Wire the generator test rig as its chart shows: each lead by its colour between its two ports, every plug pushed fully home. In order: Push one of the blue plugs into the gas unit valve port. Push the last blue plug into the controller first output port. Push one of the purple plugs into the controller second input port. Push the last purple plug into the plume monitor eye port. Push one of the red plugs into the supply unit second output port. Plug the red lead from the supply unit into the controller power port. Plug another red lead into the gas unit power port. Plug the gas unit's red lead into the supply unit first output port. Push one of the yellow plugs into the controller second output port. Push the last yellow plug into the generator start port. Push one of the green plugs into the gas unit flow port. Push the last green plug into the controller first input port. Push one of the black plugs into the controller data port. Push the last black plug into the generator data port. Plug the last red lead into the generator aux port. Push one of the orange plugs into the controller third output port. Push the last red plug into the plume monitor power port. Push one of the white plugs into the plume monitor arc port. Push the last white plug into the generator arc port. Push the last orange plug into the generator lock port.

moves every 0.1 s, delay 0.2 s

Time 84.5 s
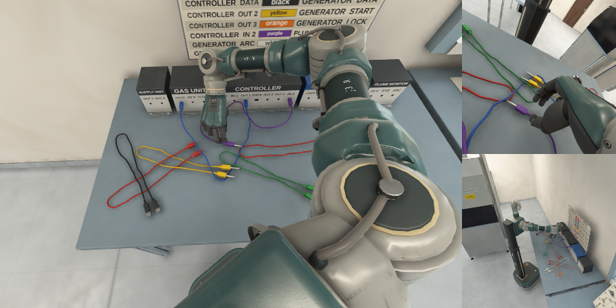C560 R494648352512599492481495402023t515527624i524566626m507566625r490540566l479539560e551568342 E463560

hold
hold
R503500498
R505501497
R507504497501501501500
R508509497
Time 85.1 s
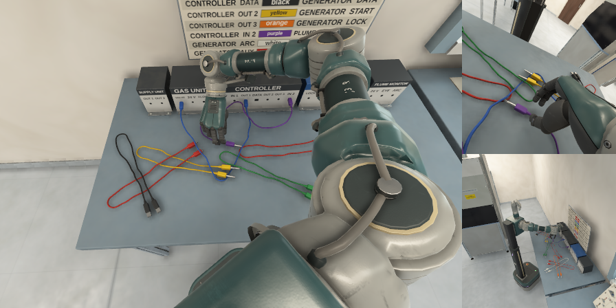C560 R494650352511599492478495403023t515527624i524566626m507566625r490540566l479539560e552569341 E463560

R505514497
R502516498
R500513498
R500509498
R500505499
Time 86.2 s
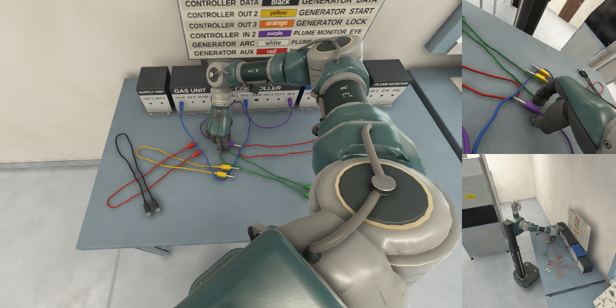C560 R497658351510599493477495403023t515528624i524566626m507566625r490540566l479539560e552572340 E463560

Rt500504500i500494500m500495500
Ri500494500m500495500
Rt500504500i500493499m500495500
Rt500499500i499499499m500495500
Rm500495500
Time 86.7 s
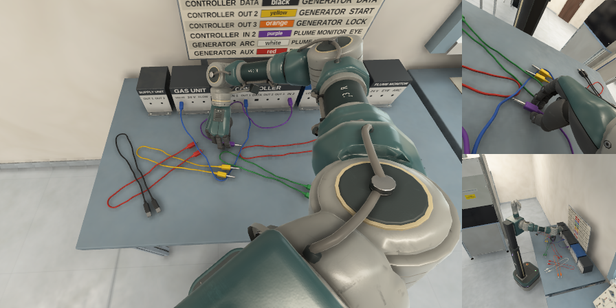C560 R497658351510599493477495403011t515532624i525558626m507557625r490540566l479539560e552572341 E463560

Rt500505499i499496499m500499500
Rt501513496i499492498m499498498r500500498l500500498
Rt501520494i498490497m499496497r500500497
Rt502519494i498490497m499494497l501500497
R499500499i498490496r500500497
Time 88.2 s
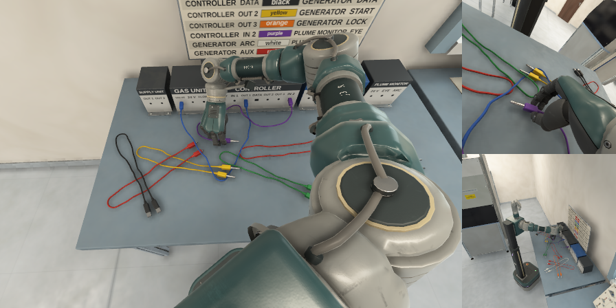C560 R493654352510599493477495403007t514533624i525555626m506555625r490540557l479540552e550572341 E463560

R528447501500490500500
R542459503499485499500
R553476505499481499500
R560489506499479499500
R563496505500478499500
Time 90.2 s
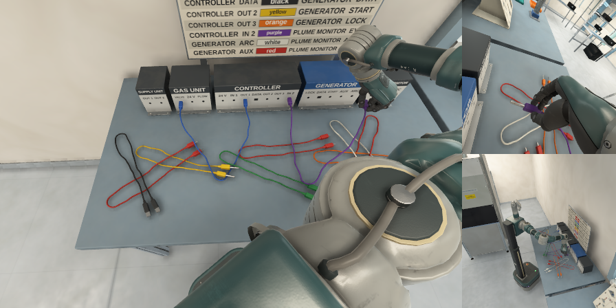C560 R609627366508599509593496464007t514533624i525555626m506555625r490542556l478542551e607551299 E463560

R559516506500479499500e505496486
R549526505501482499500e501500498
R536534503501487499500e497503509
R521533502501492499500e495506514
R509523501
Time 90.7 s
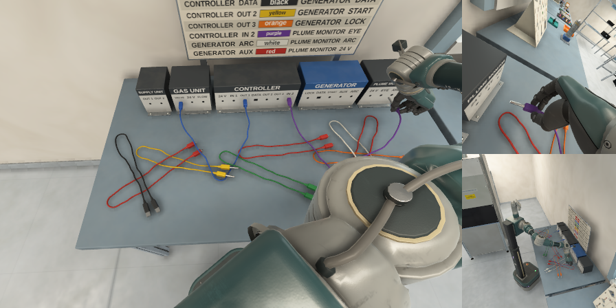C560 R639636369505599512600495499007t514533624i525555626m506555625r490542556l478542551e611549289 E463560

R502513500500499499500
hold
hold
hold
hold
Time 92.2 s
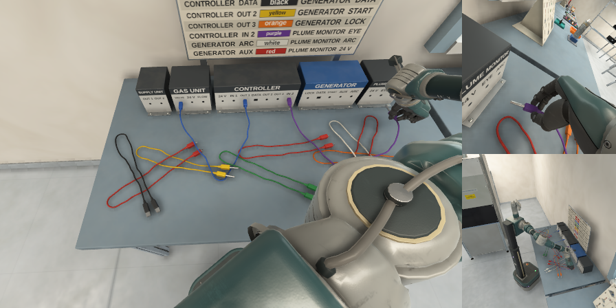C560 R643646371505599512600495502007t514533624i525555626m506555625r490542556l478542551e609551295 E463560

R496501525500509500500
R497499521
R498498513501502499500
R499498507
R499499504500500500500
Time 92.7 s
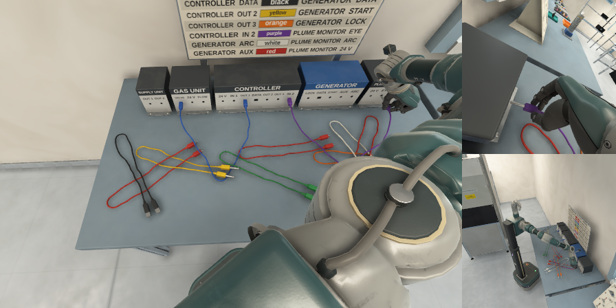C560 R642647382506599512599495488007t514533624i525555626m506555625r490542556l478542551e601554309 E463560

R499499502
hold
hold
R499499498
hold
R499499500t503520493i497489496m499492496r500501500
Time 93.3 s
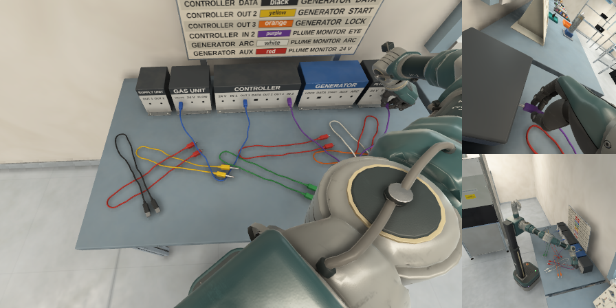C560 R642647385507599513599495488007t514533624i525555626m506555625r490542556l478542551e598555312 E463560

R499498505t503521493i497488496m499491496
R498498508
R496499510
R494499512
R493499513
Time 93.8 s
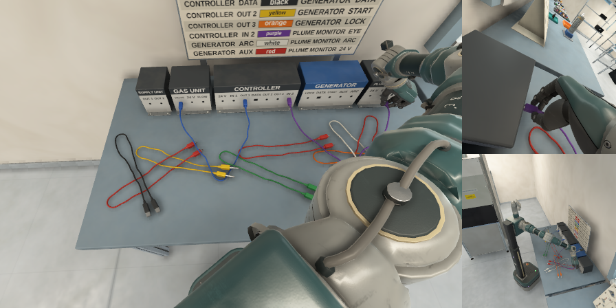C560 R642647387507599512599495488007t513533624i525555626m506555625r490543556l478542551e596556315 E463560

R494499513
R494499515
R494499515
R494500514
R495500506
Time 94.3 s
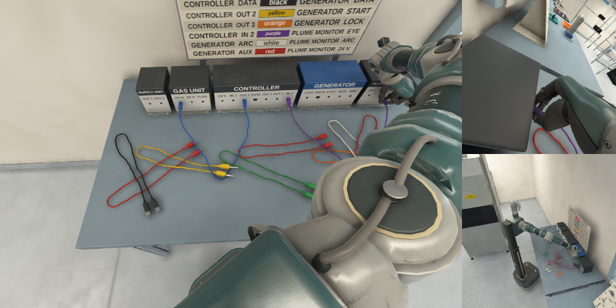C560 R642647392507599511599494487006t510533624i525554626m505555625r490543556l478542551e592558321 E463560

R496499497
R497499495
R497499496
Rt505522493i496487495m500489495
hold
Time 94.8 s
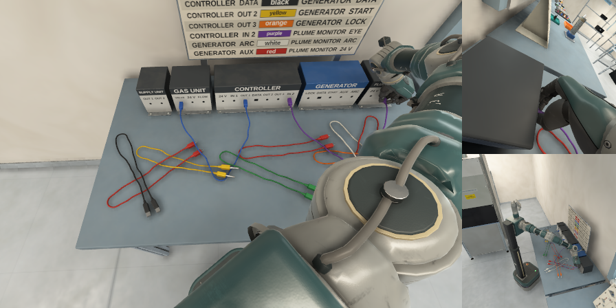C560 R642647391507599512599495488007t512534624i526555626m506555625r490543556l478542551e592557319 E463560

hold
Rt504519493i496489495m499491495l500500501
R498498498t503509497i498497498m499499498r500498504l501499503
R498494495t502498499i498506499m500507499r500496506l501498507
R498489491t502494500i499511500m500509500r500498505l500498504
R497481485500499500500t502492500i499509499m500509500l500499502
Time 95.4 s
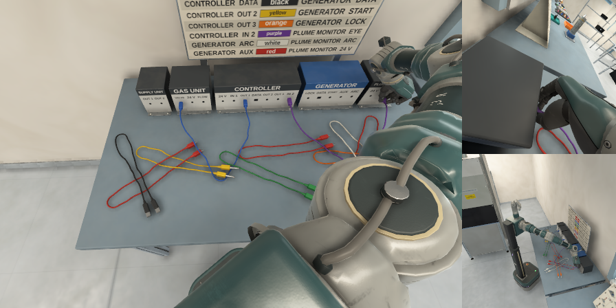C560 R641647391507599512599495488007t513534624i525556626m507556625r490543557l478541552e593557318 E463560

R492477481500497500500m500505501r500500502l500500502
R481480479499493501500t500498500i499501499r500500502e522491469
R468486479498489501500r500500502
R454492480498484501500i500499500r500500502l500500502
R444497481497481501500r500500502
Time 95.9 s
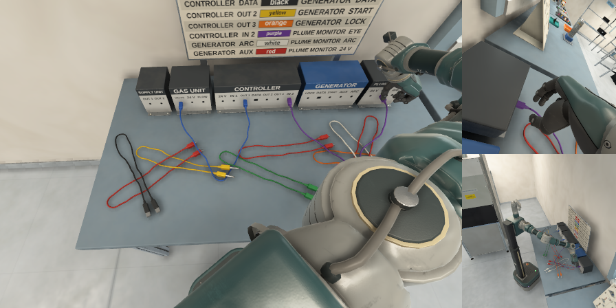C560 R637639384506599512600495493025t515527624i524567625m507567626r490540563l478539558e603553305 E463560

R440500481497479501500
R439501481497479501500
R439500480496479501500
R439500480496479501500e502498495
R438500480496478500500e500501500
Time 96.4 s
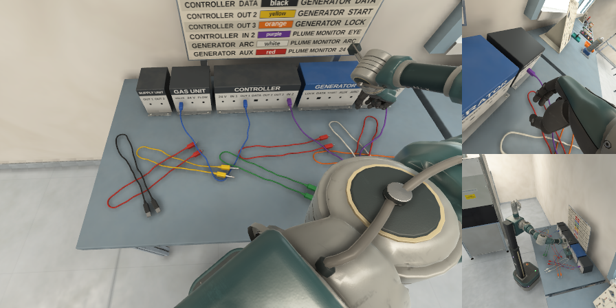C560 R609637374501600509596496528024t515527624i524566625m507566626r490540566l478539559e609549294 E463560

R439500481497479500500e498500505
R443503482497480500500e495501511
R448508484497482500500e494504514
R460512487497486500500
R473515491498491500500
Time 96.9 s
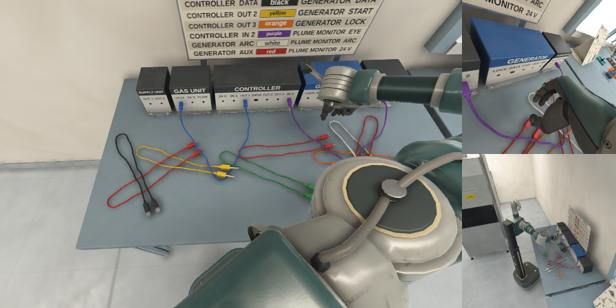C560 R577637364499600503578499563024t515527624i524566625m507566626r490540566l478539559e609549295 E463560

R486512495500495500500
R495508498500498500500
R499504499
hold
hold
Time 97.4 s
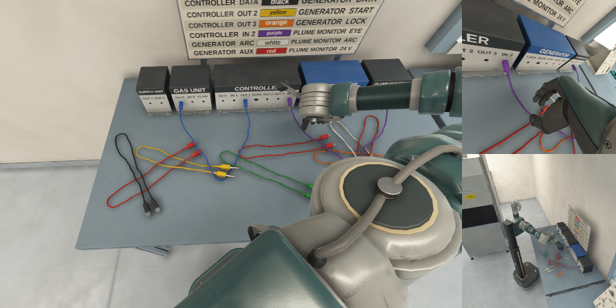C560 R564643360500600500567500574024t515527624i524566625m507566626r490540566l478539559e606550302 E463560

hold
R500502499
R500506500
R500513501
R501518501
R500520500
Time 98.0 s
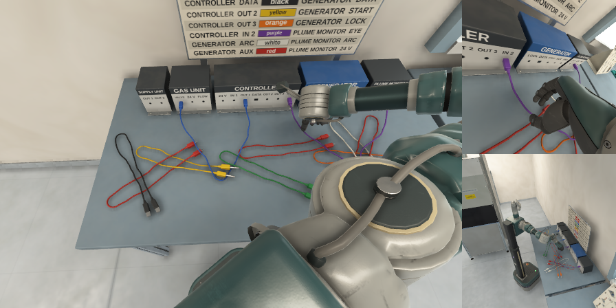C560 R564645360500600500567501574024t515527624i524566625m507566626r490540566l478539559e605550303 E463560

R499519499
R500515499
R500509499
hold
hold
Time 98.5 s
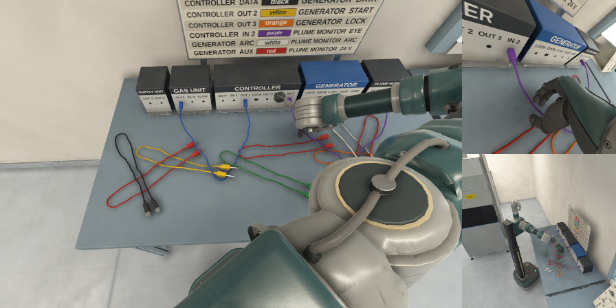C560 R564655360500600500567501574024t515527624i524566625m507566626r490540566l478539559e602552308 E463560

hold
R499500499t500504500i500496500m500494499
hold
Rt500504500i500496500m500494500
Rt500503500i500496500m500495500
Rt500503500i500496500m500495500
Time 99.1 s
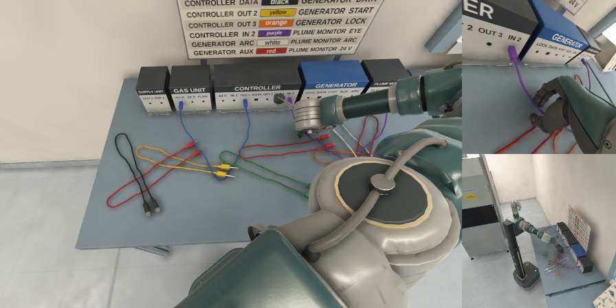C560 R564656360500600500567500574017t515530624i524563625m507562625r490540566l478539559e601553309 E463560

Rt500503500i500495500m500495500
Rt500504500i500495500m500495500
Rt500504500i500495500m500495500
Rt500504500i500495500m500496500
Rt500504500i500495500
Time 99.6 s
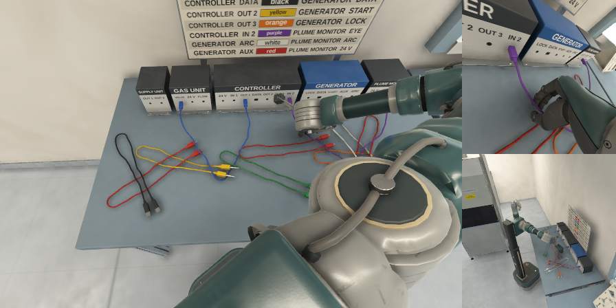C560 R564656360500600500567500574006t515535624i524557625m507555625r490540566l478539559e601553309 E463560

R500496499t500504500i500495500m500495500
R500491499t499504500i499495499
R500484499t500505500i499495499
R501475499t500507500m499497499
R505474499501499500500t500505498i499498499m499496498
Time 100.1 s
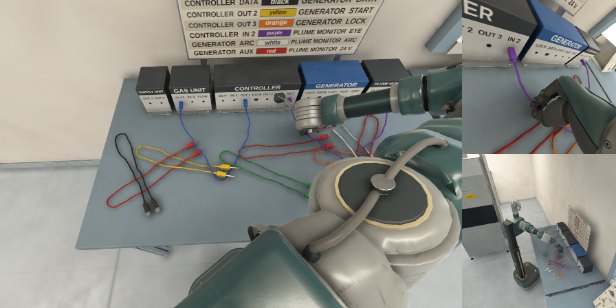C560 R564654360500600500567501574000t515538625i525551626m507549626r490540566l478539559e602552308 E463560

R512480501t501509497i498495498m499494497r500500498l501500498
R520489502500498500500r500500497e511495480
R527495503500496500500l501500497
R533498503500495499500r500500497
R537499502500496499500r500500497l500500498
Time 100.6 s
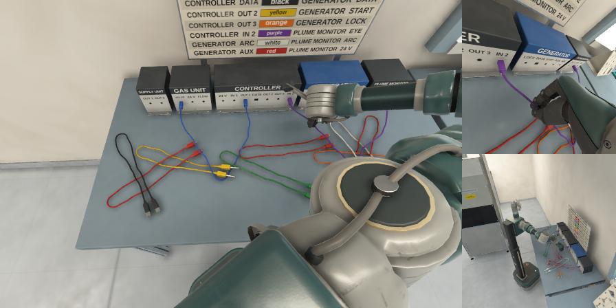C560 R569644362499600500566500575000t515541625i524551626m507548626r490540564l479539558e607549299 E463560

R538499502500496500500l500500498
R537500503500495500500r500501498
R536500505501495500500l500501498e505496485
R535501505501496500500
R530505504500496499500r499501499
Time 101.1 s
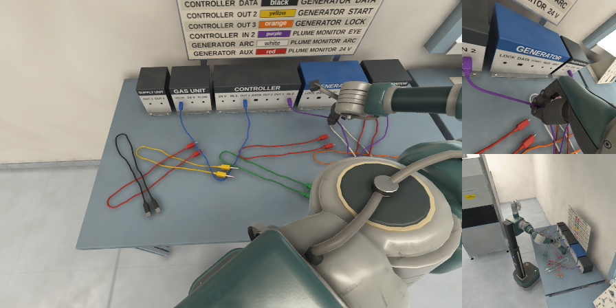C560 R587644365500600500559500581000t517542625i524550625m507547625r490540560l479540555e611545290 E463560

R524511503500497499500
R515516502501498500500
R508521500
R503519499
R500514499
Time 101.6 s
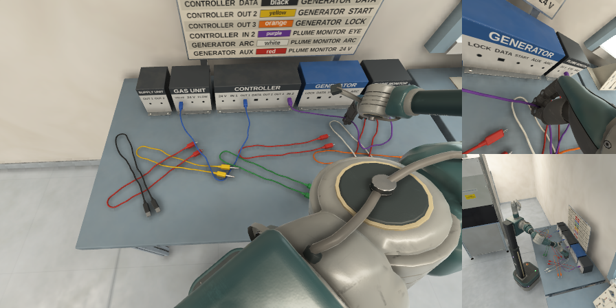C560 R601649367500600500554500584000t517541625i524550625m507547625r490541559l478541554e611544288 E463560

R499507499
hold
hold
hold
hold
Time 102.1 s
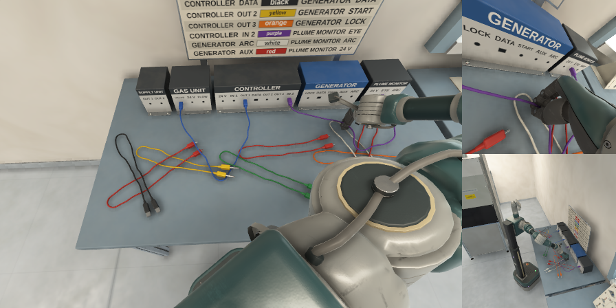C560 R602655367500600501554499584000t517541625i524550625m507547625r490541559l478541553e610547292 E463560

hold
R499500500
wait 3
R499503499t499505498i499497499m499499499
R499505499t499497499i500504500m500507500r500500502l500500502
Rt498489500i500513501m500513500r501497504
Rt499487500i501514500m501517500r500499506l501498506
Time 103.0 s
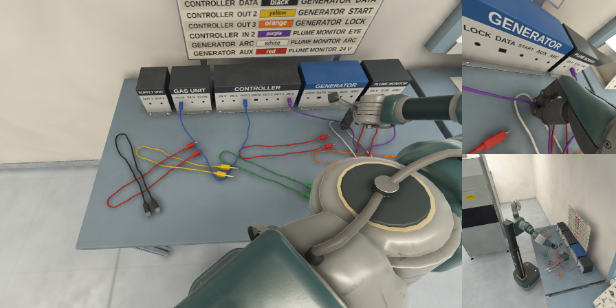C560 R602656367500600501554499584000t517541625i524550625m507547625r490541559l478541553e610547292 E463560

R500500499t499487500i500513500m500513500
R500499499t499491499i499506499r500501503l501499503
R499493499t499497500l500500501
R499486499t500501500e503497492
R499476499e504494488
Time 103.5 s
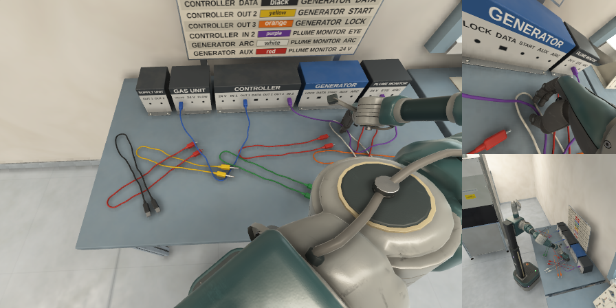C560 R602657367500600501553499584023t515527624i524565625m507565625r490540565l479539559e609547293 E463560

R499470499e504491486
R499473499e503491488
R500482499
R500491499
R499497500
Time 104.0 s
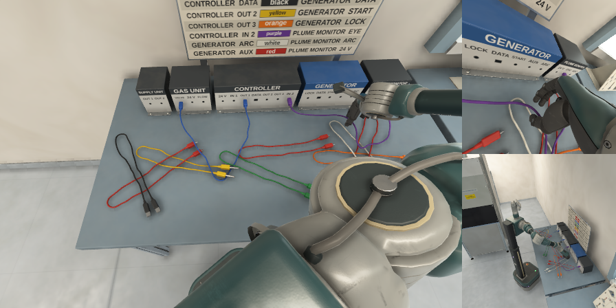C560 R602645367500600501554499584023t515527624i523566625m506565625r490540566l479539560e612543286 E463560

hold
hold
hold
R500503500t500497500i500504500m500504500
R501507502t500491500i500509500m500510500
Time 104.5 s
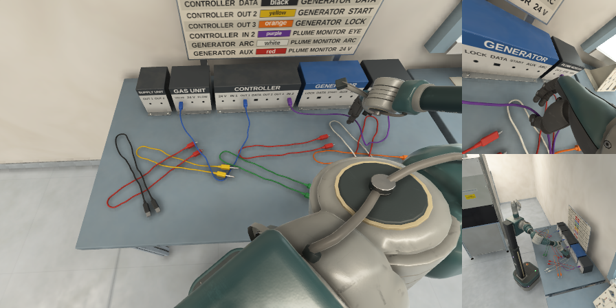C560 R602643367500600501554499584023t515527624i523566625m506565625r490540566l479539560e612542284 E463560

R502515506499500500500t500486500i500514500m500515500
R503521509t500486500i500514500m500514500
R504524511
R504522510500500499500
R502516507
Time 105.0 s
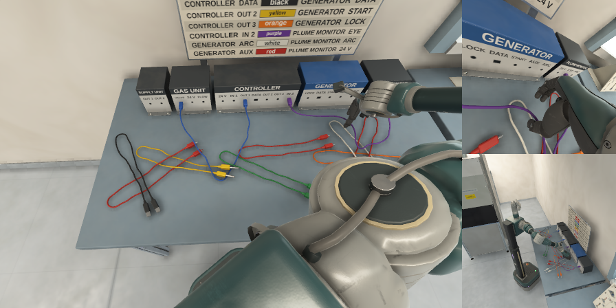C560 R603649370500600500553500585049t515515624i523579625m507580625r490540566l479539560e610545290 E463560

R501509504
R500504500
R499501498
R497499495
R495499493
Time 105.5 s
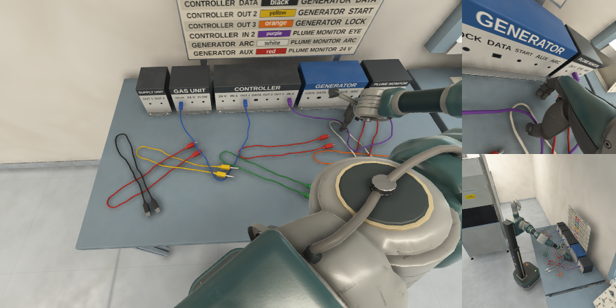C560 R605657373500600500553500585058t515510624i523583625m507583625r490540566l479539560e608548297 E463560

R495499493
R496499494
hold
hold
R499500499
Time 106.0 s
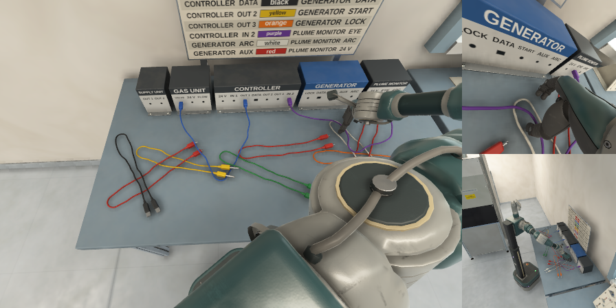C560 R603657371501600500553500585058t515510624i523583625m507583625r490540566l479539560e608548295 E463560

hold
R499498499
R499493499
R499485498e504497490
R499473497e506494484
R498466497e506490482
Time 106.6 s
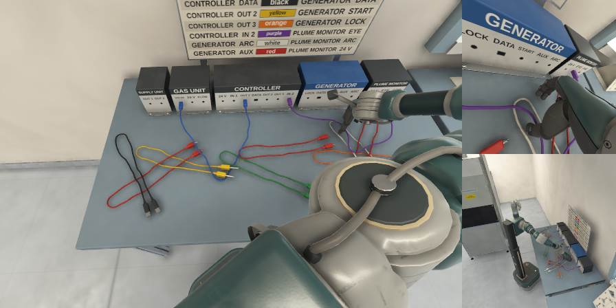C560 R603655370500600500553500585058t515510624i523583625m507583625r490540566l479539560e609547295 E463560

R499470497
R498480498
R499491499
R499497500
hold
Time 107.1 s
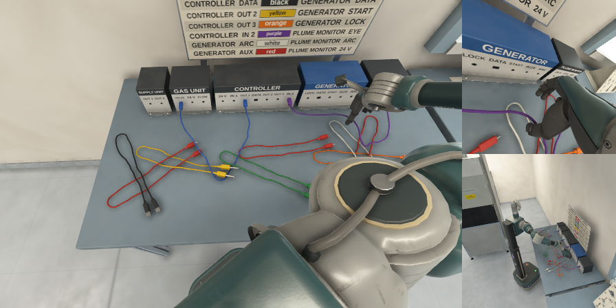C560 R602642370500600500553500585058t515510624i523583625m507583625r490540566l479539560e611542286 E463560

hold
hold
hold
hold
hold
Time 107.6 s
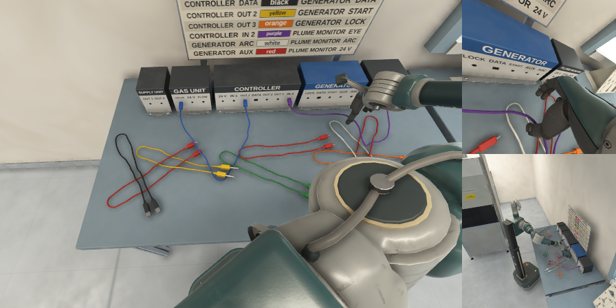C560 R602642370500600500553500585058t515510624i523583625m507583625r490540566l479539560e611542286 E463560

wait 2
R501502500
R504506500
R509511501
R514516503
R517520504
R519522505
R516520504
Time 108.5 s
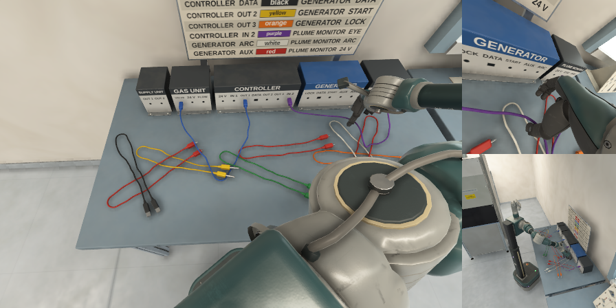C560 R606646371500600500553500585058t516510624i523583625m507583625r490540566l479539560e611543289 E463560

R513516503t499500500
R508509501
R503505499
R498501495
R493500492t498501500e502503496
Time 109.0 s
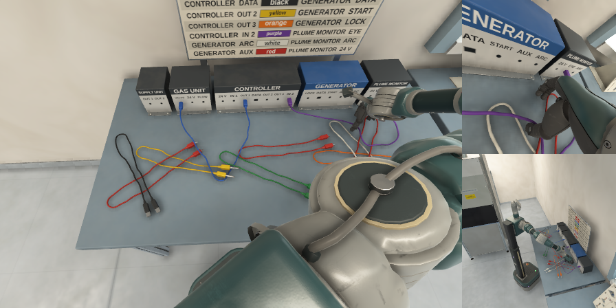C560 R614656373500600500553500585059t516510624i523583625m507583625r490540566l479539560e609547295 E463560

R487499487e504501490
R483499483t499502500
R482500481500500501500t500501500
R483500483t501500500
R487500488
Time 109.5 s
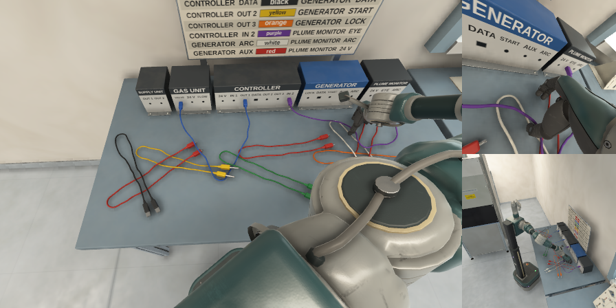C560 R610656368501600500553500585058t514510624i523583625m507583625r490540566l479539560e610547291 E463560

R492500493
R495500496
R498499498
hold
hold
